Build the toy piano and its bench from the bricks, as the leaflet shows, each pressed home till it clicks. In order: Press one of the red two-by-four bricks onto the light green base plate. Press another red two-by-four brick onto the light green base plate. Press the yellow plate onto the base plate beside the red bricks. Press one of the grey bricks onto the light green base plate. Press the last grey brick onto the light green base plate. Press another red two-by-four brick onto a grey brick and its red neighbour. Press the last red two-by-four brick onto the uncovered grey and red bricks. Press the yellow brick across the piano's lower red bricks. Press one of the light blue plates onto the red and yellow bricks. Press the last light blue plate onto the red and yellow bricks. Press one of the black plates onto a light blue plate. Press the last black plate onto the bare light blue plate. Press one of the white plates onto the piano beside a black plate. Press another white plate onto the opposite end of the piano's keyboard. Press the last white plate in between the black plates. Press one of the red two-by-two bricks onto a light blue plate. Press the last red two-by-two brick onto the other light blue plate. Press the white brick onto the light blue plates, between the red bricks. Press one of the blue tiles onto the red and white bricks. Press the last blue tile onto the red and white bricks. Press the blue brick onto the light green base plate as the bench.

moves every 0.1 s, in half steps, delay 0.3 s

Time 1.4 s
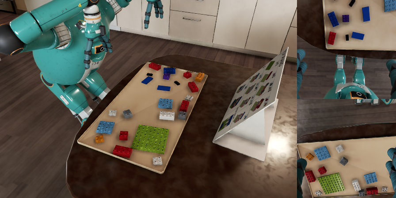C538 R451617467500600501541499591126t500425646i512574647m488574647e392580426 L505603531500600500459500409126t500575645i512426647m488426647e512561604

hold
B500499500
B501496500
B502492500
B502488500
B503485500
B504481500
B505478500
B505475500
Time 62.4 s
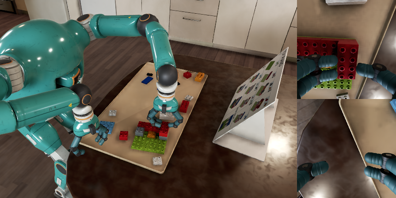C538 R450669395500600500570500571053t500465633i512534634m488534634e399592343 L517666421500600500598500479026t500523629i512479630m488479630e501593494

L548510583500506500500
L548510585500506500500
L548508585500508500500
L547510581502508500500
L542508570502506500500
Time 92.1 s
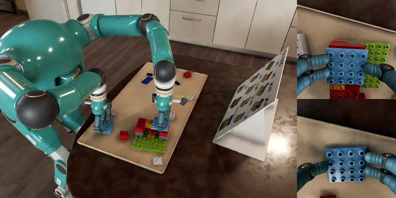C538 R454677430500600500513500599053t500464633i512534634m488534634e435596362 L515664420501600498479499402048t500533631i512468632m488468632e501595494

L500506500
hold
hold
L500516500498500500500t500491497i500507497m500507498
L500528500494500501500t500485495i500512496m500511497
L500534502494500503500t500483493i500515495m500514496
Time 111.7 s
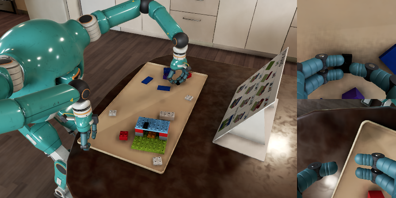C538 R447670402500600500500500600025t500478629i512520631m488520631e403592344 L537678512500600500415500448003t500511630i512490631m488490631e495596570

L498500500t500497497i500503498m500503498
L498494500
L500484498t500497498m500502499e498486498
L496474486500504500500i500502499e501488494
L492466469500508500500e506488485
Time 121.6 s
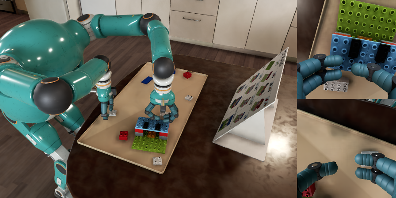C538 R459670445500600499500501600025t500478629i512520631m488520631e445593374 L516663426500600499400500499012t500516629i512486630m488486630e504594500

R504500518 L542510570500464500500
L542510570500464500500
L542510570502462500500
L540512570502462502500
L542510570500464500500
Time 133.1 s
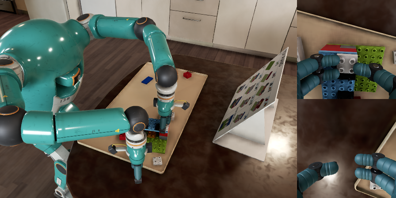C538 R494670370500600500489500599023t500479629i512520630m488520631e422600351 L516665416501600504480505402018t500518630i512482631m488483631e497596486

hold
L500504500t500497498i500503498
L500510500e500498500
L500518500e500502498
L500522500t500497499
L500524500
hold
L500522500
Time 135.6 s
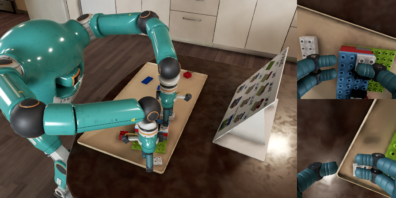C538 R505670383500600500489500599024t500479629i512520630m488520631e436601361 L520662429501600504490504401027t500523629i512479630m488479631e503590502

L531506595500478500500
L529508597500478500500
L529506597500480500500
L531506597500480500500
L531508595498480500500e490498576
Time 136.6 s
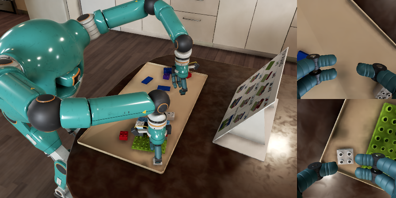C538 R509670389500600500489500599024t500479629i512520630m488520631e439602364 L537665482500600501530501405028t500523629i512478631m488479631e503588548

L531506595500478500500
L529506593500480500500
L528506591500480500500e476498541
L525506582500482498500
L521504564500486498500
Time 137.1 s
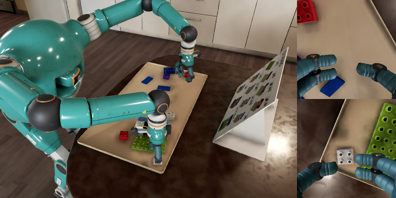C538 R509670389500600500489500599024t500479629i512520630m488520631e439602364 L546667509499600501549501413028t500523629i512478631m488479631e497591565

L516504551500490500500
L510502533500492500500
L506500517
L503500506
hold
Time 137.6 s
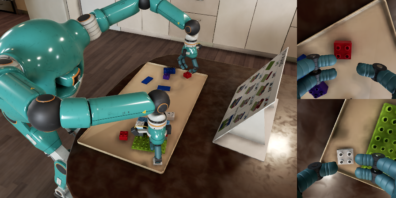C538 R509670389500600500489500599024t500479629i512520630m488520631e439602364 L551668527500600500561500420028t500523629i512478631m488479631e493591571

hold
R506508499 Lt500498500i500502499m500501500
R510516497 Lt500496499i500504499m500503499
R506526497 Lt500498499i500502499m500502499
R502532500 Lt500496499i500504499m500504499
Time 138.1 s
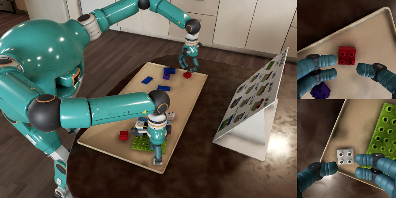C538 R509670389500600500490500599024t500479629i512520630m488520631e439602365 L552668529500600500561500421027t500523629i512478631m488479631e493591571

R500528500 Lt500501501i500500501m500500501
R500520500 Lm500499501
R500510500
Li500499500
hold
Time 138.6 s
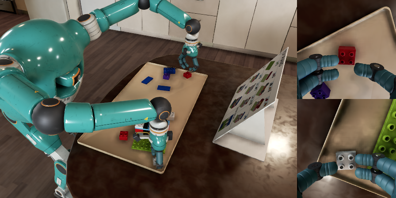C538 R510677388500600500489500599024t500479629i512520630m488520631e440606365 L552668529500600500561500421022t500520629i512481631m488481630e493591571

hold
R500502500t500505500i500495500m500495500
hold
R500504500t500505500i500495500m500495500
Rt500499500i500499500m500499500
R500502500t500501499i500498499m500498499
R500500500t500503497m500497498
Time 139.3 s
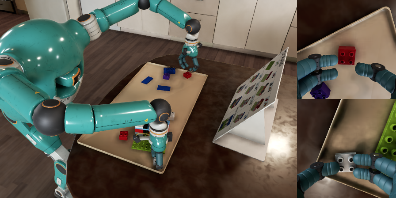C538 R510678388500600500489500599019t500481630i512517631m488517631e440606365 L552668529500600500561500421024t500521629i512480631m488480631e493591571

R500494498t500503498e502490502
R500484502500502500500t500504498i500497499
R498472514500504500500
R495464531500508500500m500497499
R491454547500514500500
R489448564500516500500
R488448574500518500500
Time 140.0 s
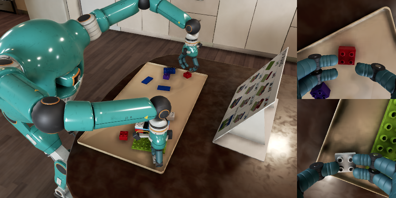C538 R510673391500600500492500600019t500481630i512517631m488517631e440602366 L552668529500600500561500421024t500521629i512480631m488480631e493591571

R487456580500520500500e513468525 Le500500500
R486472576500520500500e515472526
R487486568502518500500
R492500551502514500500
R494510537500510502500
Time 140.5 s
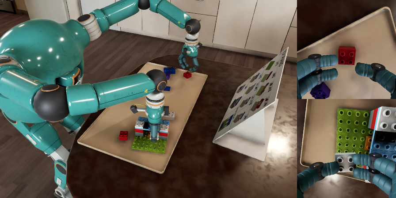C538 R506661409500600499509500600019t500481630i512517631m488517631e443594371 L552668529500600500561500421024t500521629i512480631m488480631e493591571

R498506518
R498502504
hold
hold
R502508500505500509500
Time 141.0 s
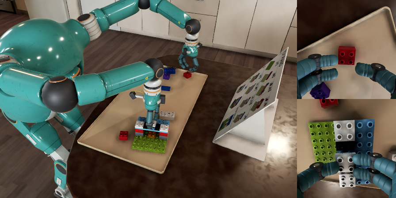C538 R505661420500600500518500598019t500481630i512517631m488517631e446594375 L552669529500600500561500421024t500521629i512480631m488480631e493591571

R502514502506500517500
R500512502504500514500
R500508500
R502504498
R504502498500500498500
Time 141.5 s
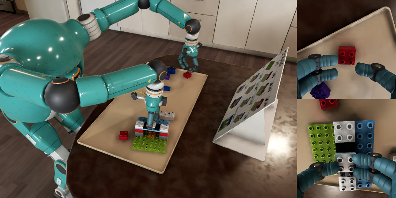C538 R505663420492600503518499598019t500481630i512517631m488517631e448597377 L552668529500600500561500421024t500521629i512480631m488480631e493591571

R502502500497500490500
R498504502496500482500
R498504500498500486500
R498504498
R500504500
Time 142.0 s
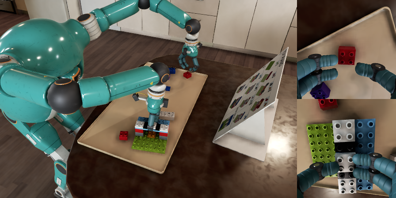C538 R505664420496600502518499598019t500481630i512517631m488517631e447597375 L552668529500600500561500421024t500521629i512480631m488480631e493591571

hold
hold
R500510500
R500518500
R500522500
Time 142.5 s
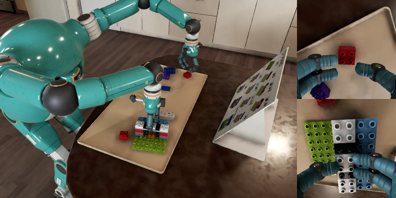C538 R505664420500600501518499598019t500481630i512517631m488517631e446597374 L552668529500600500561500421024t500521629i512480631m488480631e493591571

R500522500e502504502
R500522500
hold
hold
hold
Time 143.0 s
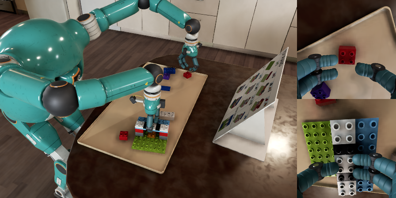C538 R505666420501600501519498598019t500480628i512516630m488516630e446597374 L552668529500600500561500421024t500521629i512480631m488480631e493591571

R500512498t500502500i500499500m500498500 L502520500
R500504498t500500501i500499500m500499500 L504536500
R500502498t500498500i500501500m500501500 L504532500
R500500498t500497500i500503500m500503500 L502518498
R500498498t500496500i500504500m500504500
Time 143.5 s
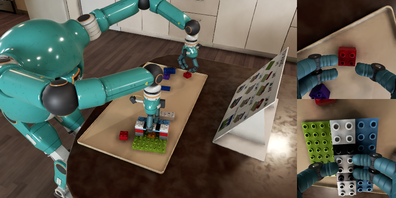C538 R505666420500600501518499598019t500480629i512516630m488516630e446597374 L552672529500600500561500421024t500521629i512480631m488480631e494592571

R500496500t500498500 L500502500
R500486500i500503500m500503500
R496478500
R474480499498496500500i500502501m500502501
R445486496498492500500t500500501
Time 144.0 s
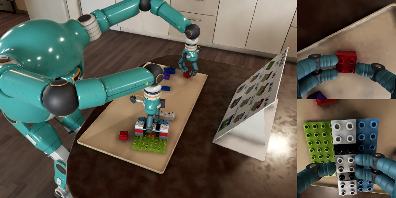C538 R505664420500600501518499598026t500477629i512520630m488520630e446596374 L552675529500600500561500421024t500521629i512480631m488480631e494593570

R421494493500488500500e457478455
R409502492500486500500e452480453
R417516493500488500500e459498458
R433530493500490500500e470510469
R451534495500492502500
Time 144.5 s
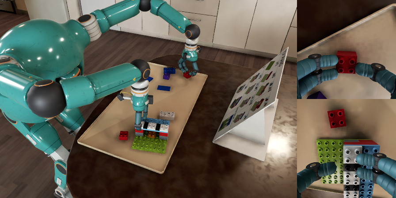C538 R489661418500600500510500599028t500477630i512522631m488522631e437592365 L552675529500600500561500421024t500521629i512480631m488480631e494593571

R470524497
R484512500500498500500 L500500500
hold
hold
hold
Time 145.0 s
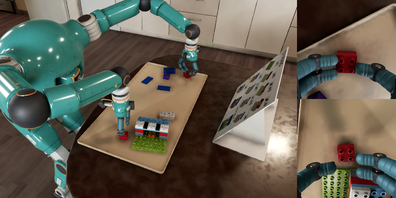C538 R476668418500600500504500600028t500477630i512522631m488522631e432594359 L552675529500600500561500421024t500521629i512480631m488480631e494593571

R502520500t500502499i500499499m500499499
R502536500t500505498i500497499m500497499
R502532498t500502499i500499499m500499499
R502520498t500504499i500497499m500497499
R500510500t500506498i500495498m500495498
Rt500505498
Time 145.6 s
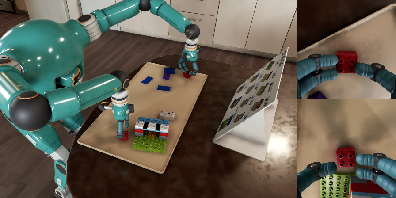C538 R477673417500600501504499600024t500479628i512520630m488520630e433597359 L552675529500600500561500421024t500521629i512480631m488480631e494593571

Rt500497501i500501501m500501501
hold
R500498500498502500500i500504502
R500496498t500497502m500502501
R500494496500502500500
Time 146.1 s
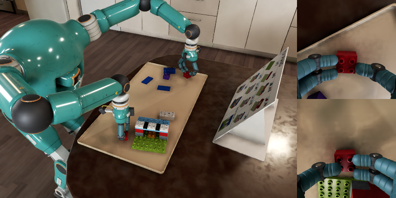C538 R477674417500600501504499600018t500482628i512517629m488517629e433598359 L552675529500600500561500421024t500521629i512480631m488480631e494593571

R500498498
R500502500
R500504500
hold
hold
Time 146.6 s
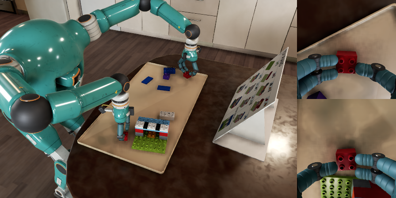C538 R477674417500600500506500600024t500479630i512520630m488520630e433597359 L552675529500600500561500421024t500521629i512480631m488480631e494593571

hold
R500502500t500506500i500495500m500495500
R500504500
R500504500t500506500
Rt500500499i500501500m500499500
Rt500502498i500499499m500498499
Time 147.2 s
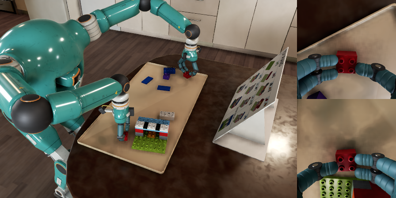C538 R477674417500600500506500600020t500481630i512518630m488518630e433598359 L552675529500600500561500421024t500521629i512480631m488480631e494593571

R500500500t500504497i500497498m500497498
R500492500t500505497i500496498m500496498
R500484500
R507472505500502500500m500495498
R513462511500504500500
R520448516500504500500e510468517
R527438521500506500500
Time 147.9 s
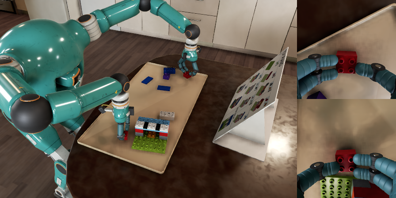C538 R477672417500600500506500600019t500482630i512517630m488517631e433596359 L552675529500600500561500421024t500521629i512480631m488480631e494593571

R538444530500508502500
R546460537500510502500
R551480539500510500500
R546500535500508500500
R535510526500506498500
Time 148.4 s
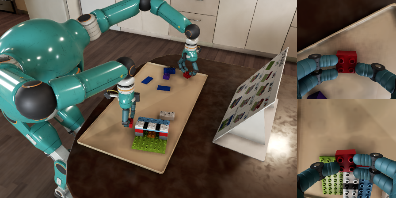C538 R485658423500600500512500599019t500482630i512517630m488517631e439590367 L552675529500600500561500421024t500521629i512480631m488480631e494593570

R522512518500506498500
R511508509
hold
hold
hold
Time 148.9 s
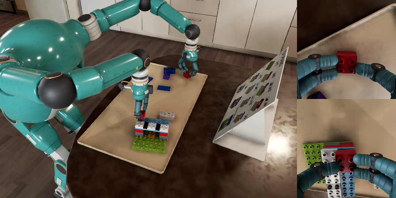C538 R494658430500600500519500598019t500482630i512517630m488517631e445592375 L552675529500600500561500421024t500521629i512480631m488480631e494593570

R500506496
R499512494
R500510496
R500506498
hold
R500502498
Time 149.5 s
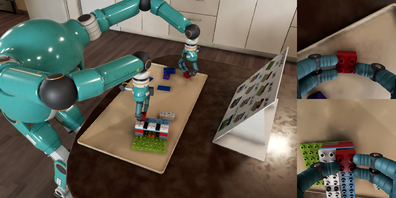C538 R494660430500600500519500598019t500482630i512517630m488517631e445593374 L552675529500600500561500421024t500521629i512480631m488480631e494593570

R500504498e498494500
R500506500
Rt500504498i500496499
Rt500505497
hold
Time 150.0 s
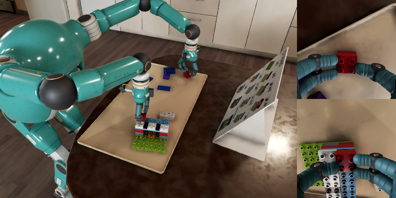C538 R494661430500600500519500598019t500482630i512517630m488517631e445592374 L552675529500600500561500421024t500521629i512480631m488480631e494594571

hold
R500512500
R500520500
R498524500
R500522498
R500524498
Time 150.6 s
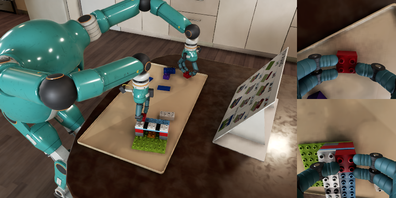C538 R494662430500600500519500598019t500481629i512517630m488517630e445593374 L552675529500600500561500421024t500521629i512480631m488480631e494593571

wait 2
R500512498t500503500i500498500m500498500 L502504498t500495500i500505500m500505500
R500504498t500500501i500499500m500499500
R500502498t500498500i500501500m500501500 L500504500t500495500i500505500m500505500
R500500498t500497500i500503500m500503500 Lt500501500i500501500m500501500
R500498498 Lt500499499i500502499m500502499
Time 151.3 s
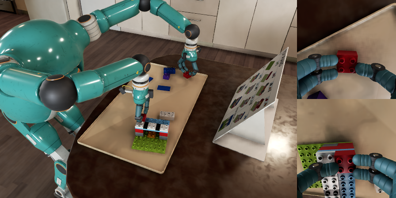C538 R494662430500600500519500598019t500480628i512517629m488517629e445593374 L552675529500600500561500421020t500519629i512482631m488482631e494594571

R500496500 L502500500t500497497i500503498m500503498
R500486500i500502500m500502500 L502494498t500497498i500502499m500502499
R498480498m500502500 L500486496t500496498i500503499m500503499
R484480482500498500500i500502501m500502501 L494474487500498500500
R466488462t500499501 L489468471500494500500t500495498i500504499m500504499e499482494
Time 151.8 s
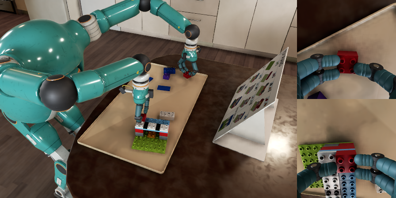C538 R494662430500600500519500598025t500478629i512519629m488519630e445592374 L552675529500600500561500421019t500519629i512483630m488483631e494593571

R452500445500496500500m500501501 L482470448500488500500i500504498m500505498
R445514436500496500500 L476478426500486500500
R442524432500496500500e439502442 L472488415500484500500
R443528436500496500500i500501500 L472490409500482500500
R449526443500496502500 L470490409500480502500
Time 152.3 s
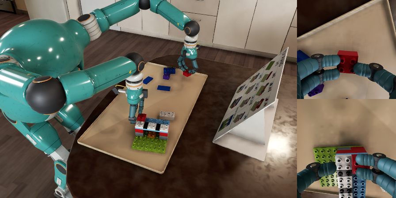C538 R486659420500600500516500599028t500477629i512521630m488521631e435591363 L549668520500600500566500425018t500519630i512483631m488483631e495590568

R456524451500496502500 L470490409500480500500e520484447
R468516463 L472490409498482500500
R477512476 L470490409498482500500
R490506487 L470492409500482500500
R498502496 L472490409500482500500
